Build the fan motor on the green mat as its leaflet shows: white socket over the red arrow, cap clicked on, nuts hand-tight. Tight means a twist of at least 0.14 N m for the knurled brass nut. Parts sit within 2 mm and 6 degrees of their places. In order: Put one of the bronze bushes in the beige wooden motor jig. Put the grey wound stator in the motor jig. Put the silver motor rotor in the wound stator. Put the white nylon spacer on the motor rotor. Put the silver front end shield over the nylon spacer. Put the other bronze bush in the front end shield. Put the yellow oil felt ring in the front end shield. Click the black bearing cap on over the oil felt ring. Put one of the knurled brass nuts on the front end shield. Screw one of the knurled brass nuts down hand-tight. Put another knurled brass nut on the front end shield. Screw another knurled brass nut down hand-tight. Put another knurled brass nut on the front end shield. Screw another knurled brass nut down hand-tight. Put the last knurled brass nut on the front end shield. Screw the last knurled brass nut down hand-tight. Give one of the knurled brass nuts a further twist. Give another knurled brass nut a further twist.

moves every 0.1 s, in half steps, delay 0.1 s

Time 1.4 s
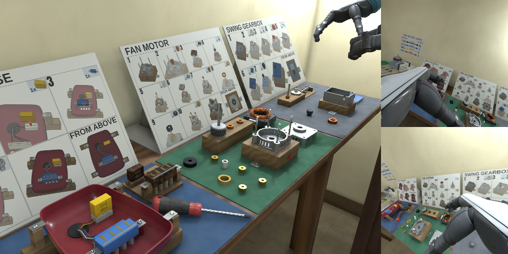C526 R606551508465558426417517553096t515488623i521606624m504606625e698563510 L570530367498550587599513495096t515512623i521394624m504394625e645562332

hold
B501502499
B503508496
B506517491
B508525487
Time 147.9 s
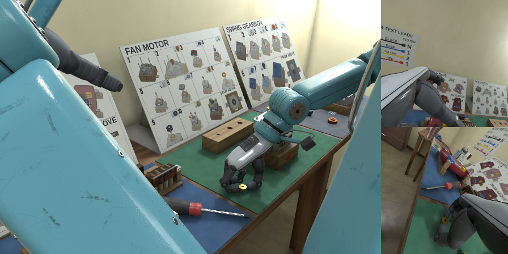C526 R532624419501600500405501468006t518531606i518561608m506543574e617547446 L468530342533550580589513456096t515512623i521394624m504394625e522562280

Rt500502500i501495500
Rt500499500i500499500
Rt500502498i500497498m500500499
Rt501505497i501495496m501500497
Rt501506497
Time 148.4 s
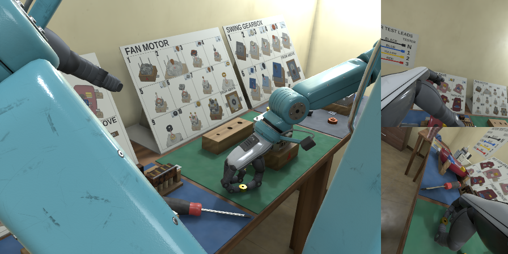C526 R532624419501600500405501468004t518532605i518559607m506543572e617547446 L468530342533550580589513456096t515512623i521394624m504394625e522562280

Rt500507498i501493497m500500497
Rm500500497
Rm500500497
Rm500500497
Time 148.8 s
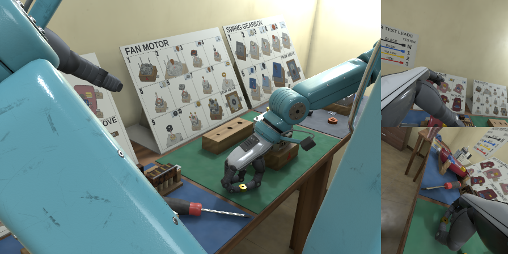C526 R532624419501600500405501468003t518533606i518559607m507543569e617547446 L468530342533550580589513456096t515512623i521394624m504394625e522562280

R500496500500498500500
R501476503500492500500m500500497
R502452508500482500500
R508432527500470500500
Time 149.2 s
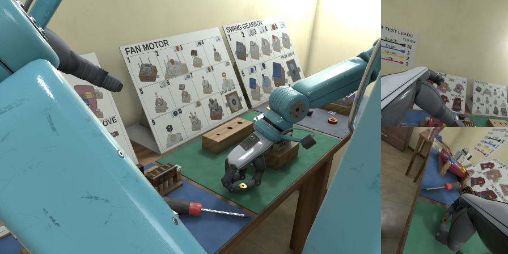C526 R532619419500600500407500462003t518533606i518559608m507543565e617544449 L468530342533550580589513456096t515512623i521394624m504394625e522562280

R515422549500458500500m500501498
R520422568500452500500
R524428581498450499500
R527436589498450499500
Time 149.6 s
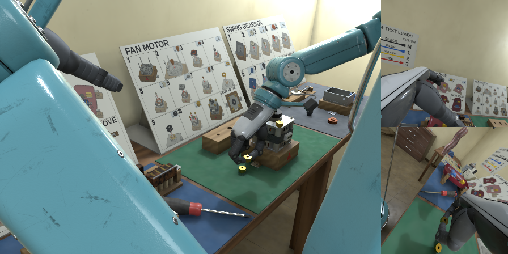C526 R536603433500600501425501434004t518533606i518559608m507544563e619530458 L468530342533550580589513456096t515512623i521394624m504394625e522562280

R526442591498450499500
R524452586498454499500
R522462578500460500500
R519476565500468500500
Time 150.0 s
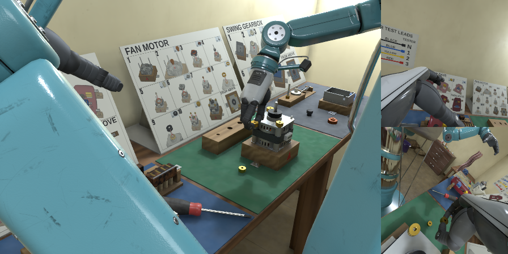C526 R541594448500600500447500415004t518533606i518559608m507544563e617525461 L468530342533550580589513456096t515512623i521394624m504394625e522562280

R516490554501474498500
R510506533501482498500
R505514516500490500500
R503512504
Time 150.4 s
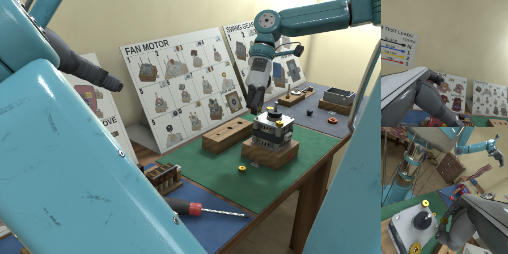C526 R543592458500600500462500407004t518533606i518559608m507544563e613525460 L468530342533550580589513456096t515512623i521394624m504394625e522562280

R502506501501498498500
hold
hold
hold
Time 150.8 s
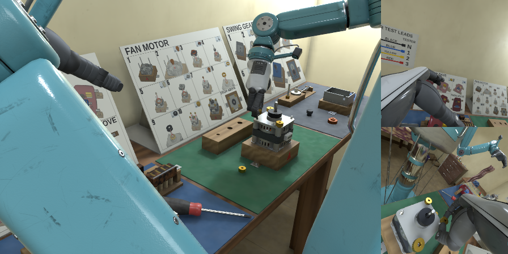C526 R544594458500600500464500407004t518533606i518559608m507544563e612525460 L468530342533550580589513456096t515512623i521394624m504394625e522562280

hold
R500502500
hold
R498504499
R498506499
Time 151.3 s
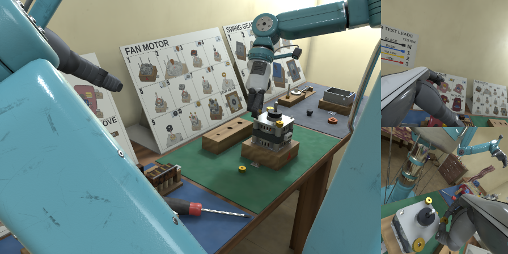C526 R544594458500600500464500407004t518533606i518559608m507544563e612525459 L468530342533550580589513456096t515512623i521394624m504394625e522562280

R500508500
R500510500
R500510500
R500506500
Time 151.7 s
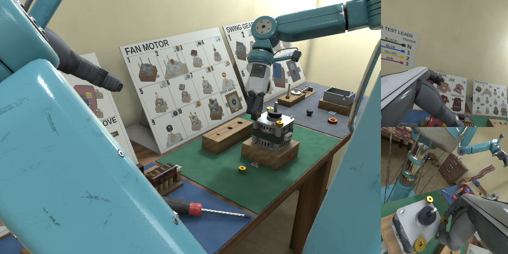C526 R544596458500600500464500407004t518533606i518559608m507544563e611526459 L468530342533550580589513456096t515512623i521394624m504394625e522562280

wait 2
Rt500503499i500496499
Rt501500500i500499500
R500502500t500499500i500501500
Rt500498500i500502499
Rt500497500
Rt500497500i500503500
Rt500497500
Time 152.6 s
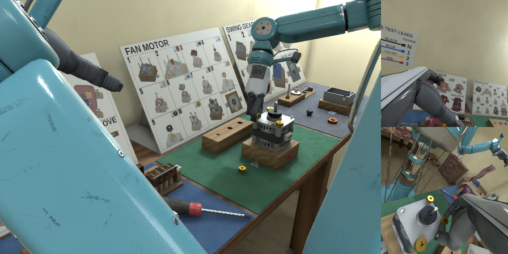C526 R544596458500600500464500407008t518530606i518562607m507544563e611526459 L468530342533550580589513456096t515512623i521394624m504394625e522562280

Rt500499500m500499503
Rm500500506
Rt499501500m500500506
Ri499501500m500500506
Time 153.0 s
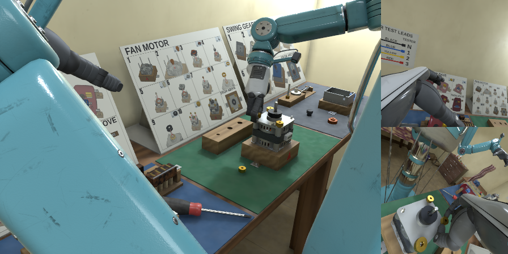C526 R544597458500600500464500407010t518529606i518564608m507544567e611526459 L468530342533550580589513456096t515512623i521394624m504394625e522562280

Rm500500505
hold
R500498500502490505500
R500498500503472520500m500500501
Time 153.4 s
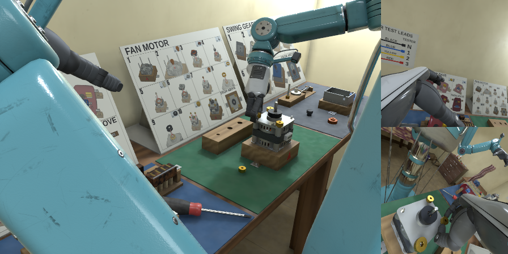C526 R543596458499600501466500406010t517529606i517565608m507544573e611526459 L468530342533550580589513456096t515512623i521394624m504394625e522562280

R503498499504458530500e512498504
R504498497507454533500
R501498498506464526500
R500500500502482513500
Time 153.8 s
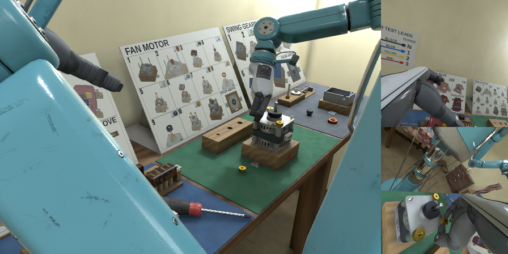C526 R543596458477597501495500400010t517529606i517565608m507544574e614526459 L468530342533550580589513456096t515512623i521394624m504394625e522562280

hold
R500500500
hold
R496500495
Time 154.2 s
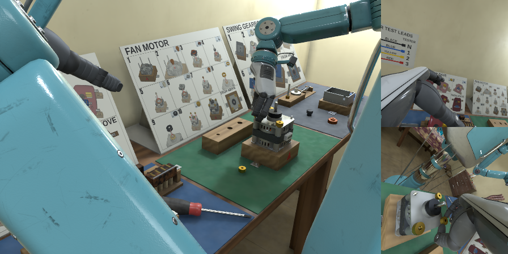C526 R543596458476597501497500400010t517529606i517565608m507544574e614527459 L468530342533550580589513456096t515512623i521394624m504394625e521562280

R483500486
R493500483
R527500487
R542500502
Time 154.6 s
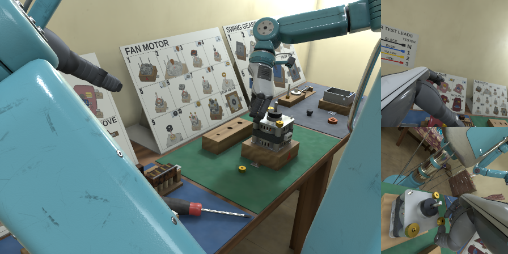C526 R544596457476597501497501400012t515527608i517565608m507544574e615527460 L467530343533550580589512456096t515512623i521394624m504394625e521562280

R527502521t503502498
R488498530
R455500521
R453500499i500499500
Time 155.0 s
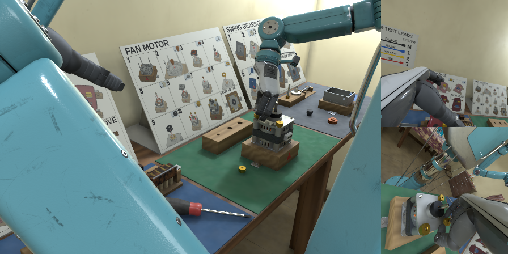C526 R541596460476597500497500400011t518529606i517566608m507544574e612527459 L468530342533550580589513456096t515512623i521394624m504394625e522562280

R478500477
R515500467
R545500479t500500501e556494514
R544500503
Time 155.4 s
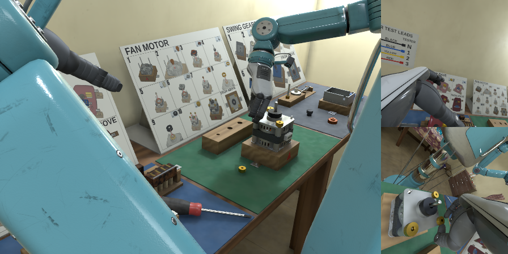C526 R544596457476597501497501400012t516527608i517565608m507544574e615527459 L467530343533550580589513456096t515512623i521394624m504394625e522562280

R525502520
R488500530t501502499
R456500522
R454500500
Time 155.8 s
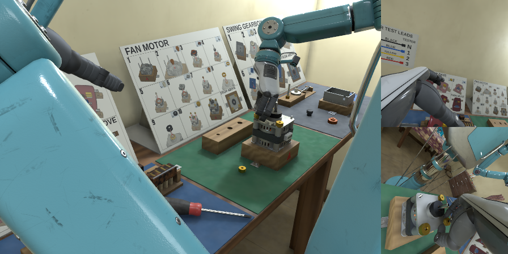C526 R543596460476597500497499400011t518530607i517567609m507544574e612527459 L468530342533550580589513456096t515512623i521394624m504394625e522562280

R478500477
R514500466
R545500479
R544500503
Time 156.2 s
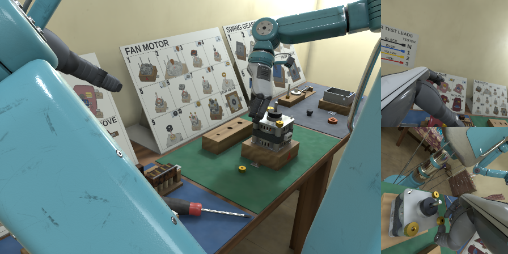C526 R543596456475597502497501400013t515527608i517565608m507544574e615527459 L468530342533550580589513456096t515512623i521394624m504394625e522562280

R524502522
R488498530
R455500521
R453500499
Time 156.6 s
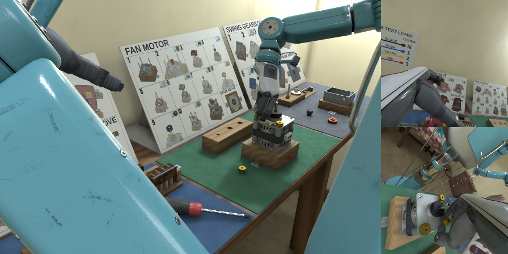C526 R543596460476597500497499400011t518530607i517568609m507544574e612527458 L468530342533550580589513456096t515512623i521394624m504394625e522562280

R478498477e493496501
R515500467e530496512
R545500479
R545500501
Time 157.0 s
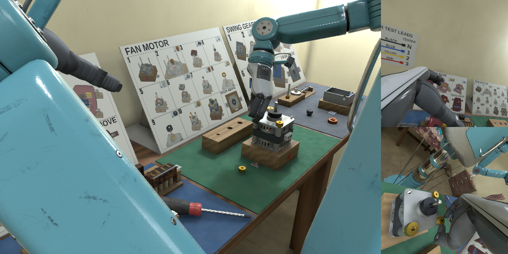C526 R545596456476597501497501400012t516527608i517565608m507544574e615526460 L468530343533550580589513456096t515512623i521394624m504394625e522562280

R523502521
R486500531
R456500522
R454500500
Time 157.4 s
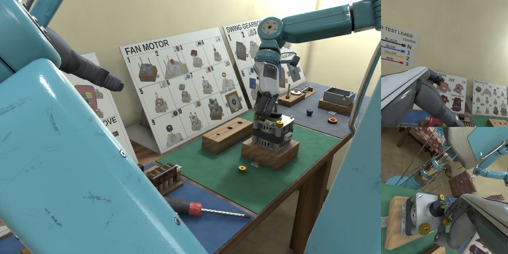C526 R542596460476597500497500400011t518530607i517567609m507544574e612527459 L468530342533550580589513456096t515512623i521394624m504394625e522562280

R478500477
R514500466
R545500479
R545500501
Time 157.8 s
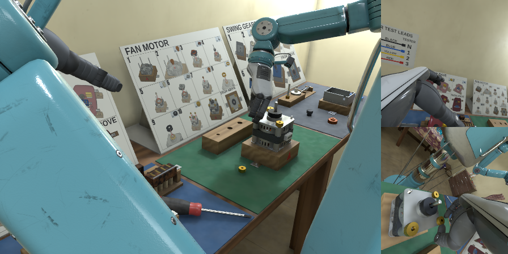C526 R545596456476597501497501400012t516527608i517565608m507544574e615527459 L468530343533550580589513456096t515512623i521394624m504394625e522562280

R524502522
R487500532
R456500522
R453500499
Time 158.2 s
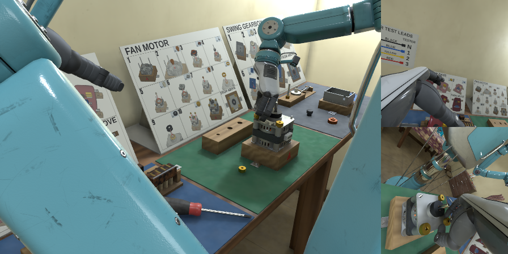C526 R541596460476597500497500400011t518530607i517567608m507544574e612527458 L468530342533550580589513456096t515512623i521394624m504394625e522562280

R477500476e489496499
R514500466e531496510
R545498479
R546500502
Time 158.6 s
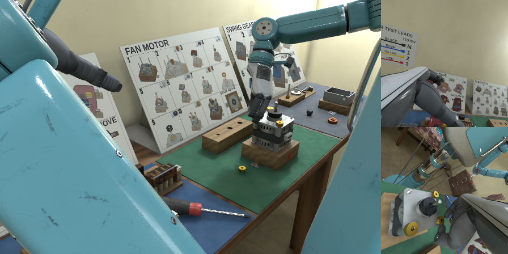C526 R545596456476597501497501400013t516527608i517565608m507544574e615526460 L468530343533550580589513456096t515512623i521394624m504394625e522562280

R524502522
R486500531
R455500521
R451500510
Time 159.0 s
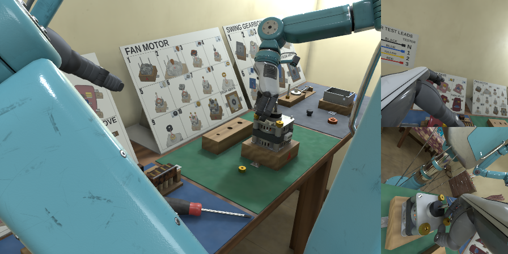C526 R541596460476597500497500400010t518530607i517567608m507544574e612527459 L468530342533550580589513456096t515512623i521394624m504394625e521562280

R474500506i500497499
R495500502
hold
hold
